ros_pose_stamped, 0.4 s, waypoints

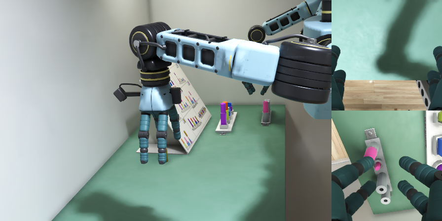R 279 -494 132, 0 0 -100, 98 -20 0, 30, tips 19 -23 131, 19 23 131, -19 23 131, -19 -23 131. L 424 394 249, 0 0 -100, 0 -100 0, 112, tips 19 66 131, 19 -66 131, -19 -66 131, -19 66 131. Base. Camera 170 1223 582, 27 -92 -29, -96 -25 -8
right_pose: {position: {x: 0.2795, y: -0.4942, z: 0.1319}, orientation: {x: 0.776, y: 0.631, z: 0.001, w: 0.002}}
right_gripper: {position: 0.0301}
right_thumb: {thumb_x: 0.0188, thumb_y: -0.0233, thumb_z: 0.1307}
right_index: {index_x: 0.0186, index_y: 0.0230, index_z: 0.1306}
right_middle: {middle_x: -0.0186, middle_y: 0.0232, middle_z: 0.1310}
right_ring: {ring_x: -0.0186, ring_y: -0.0226, ring_z: 0.1306}
left_pose: {position: {x: 0.4242, y: 0.3937, z: 0.2489}, orientation: {x: 1.000, y: 0.000, z: -0.001, w: 0.001}}
left_gripper: {position: 0.1117}
left_thumb: {thumb_x: 0.0186, thumb_y: 0.0661, thumb_z: 0.1311}
left_index: {index_x: 0.0186, index_y: -0.0661, index_z: 0.1310}
left_middle: {middle_x: -0.0186, middle_y: -0.0661, middle_z: 0.1310}
left_ring: {ring_x: -0.0186, ring_y: 0.0661, ring_z: 0.1310}
base: {forward: 0.0000, left: 0.0000, turn_left: 0.000}

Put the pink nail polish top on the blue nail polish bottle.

right_pose: {position: {x: 0.2549, y: -0.5027, z: 0.0939}, orientation: {x: 0.608, y: 0.794, z: -0.002, w: 0.000}}
right_gripper: {position: 0.0306}
right_thumb: {thumb_x: 0.0187, thumb_y: -0.0231, thumb_z: 0.1304}
right_middle: {middle_x: -0.0186, middle_y: 0.0227, middle_z: 0.1304}
right_ring: {ring_x: -0.0186, ring_y: -0.0226, ring_z: 0.1305}
left_pose: {position: {x: 0.4240, y: 0.3934, z: 0.2493}, orientation: {x: 1.000, y: 0.000, z: 0.000, w: 0.000}}
base: {forward: -0.0001, left: 0.0000, turn_left: 0.000}
